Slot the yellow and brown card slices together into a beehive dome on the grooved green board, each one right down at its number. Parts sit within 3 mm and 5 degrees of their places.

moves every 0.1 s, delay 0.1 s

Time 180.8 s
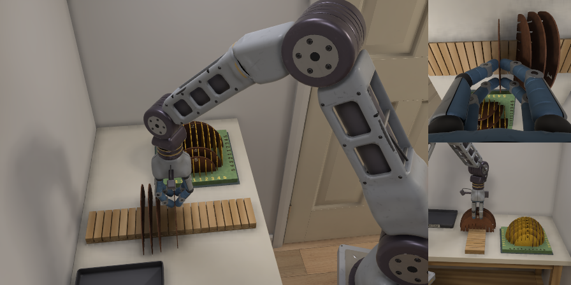C540 R477690422500600500401500489000t518493647i518507647m482507647r482493647e544569389

Rt500511494m500483492r500515492
Rm500484492
hold
R500493500t500510495
R500481500
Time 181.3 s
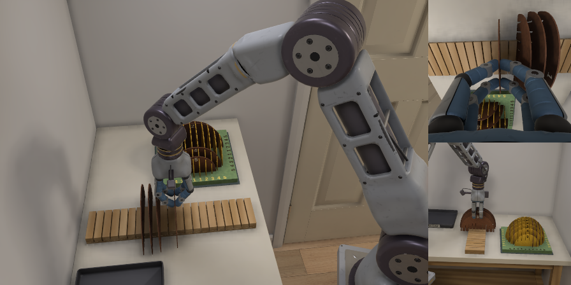C540 R477690422500600500401500489000t518493646i518506646m482506646r482493646e544569389

R500479500
R500489500
hold
R500500500
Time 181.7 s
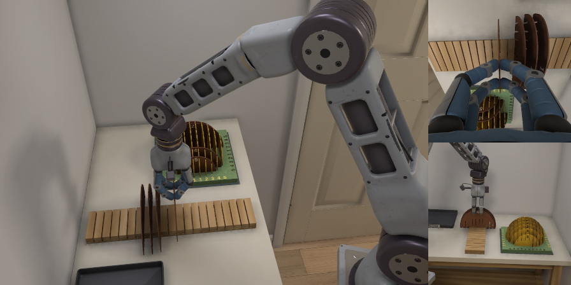C540 R477683422500600500401500489000t518493646i518506646m482506646r482493646e547567387

hold
R500496504500504500500
R501489512500511500500
R502484519500516500500
R502482522500518500500
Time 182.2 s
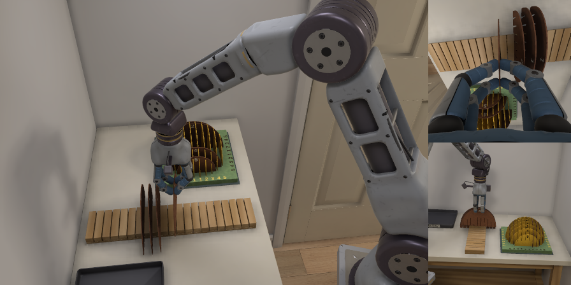C540 R477680425500600500400500499000t518493646i518506646m482506646r482493646e547567388

R503483523500519500500
R503483524501520500500
R502483523501520500500
R502483523500519500500
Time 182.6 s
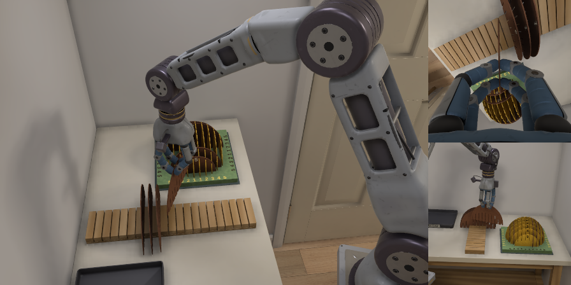C540 R478673435500600501404500528000t518493646i518506646m482506646r482493646e550566391

R502484524500519501500
R503484524501519501500
R503484524501519500500
R502484524500519500500
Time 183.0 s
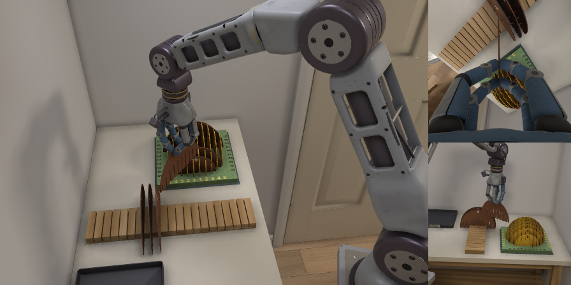C540 R479665445499600501416498554000t518493646i518506646m482506646r482493646e551567394

R502484524500519500500
R503484524501520500500
R503485524501520500500
R504486525501519500500
